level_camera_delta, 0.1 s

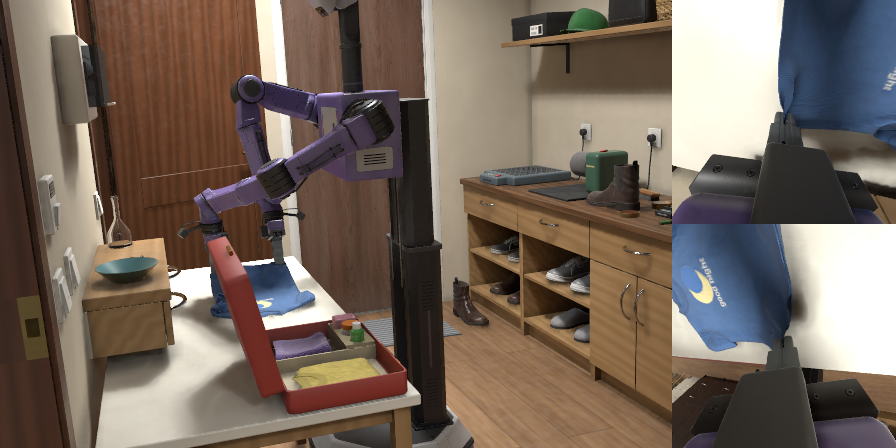R -215 541 2163, 8 95 -31, -23 32 92, 3. L -406 540 2108, -3 99 12, 25 12 -96, 4. Base. Camera 619, -1 20 98, 100 7 0

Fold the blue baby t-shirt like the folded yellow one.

R494522521500500500499 L494523522505500502499 B500500500
